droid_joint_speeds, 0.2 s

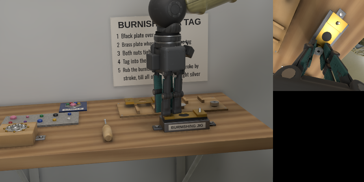R joints 135 33 63 121 -57 -73 -3, 561 -38 57, 0 1 -100, -97 22 0, 21. Torso joints 397. Camera -155 589 334, 78 -58 -24, -60 -80 -3

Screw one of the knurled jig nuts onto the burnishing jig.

[0.29, -0.15, -0.35, 0.01, 0.20, 0.27, 1.89, 1.00, 0.009]
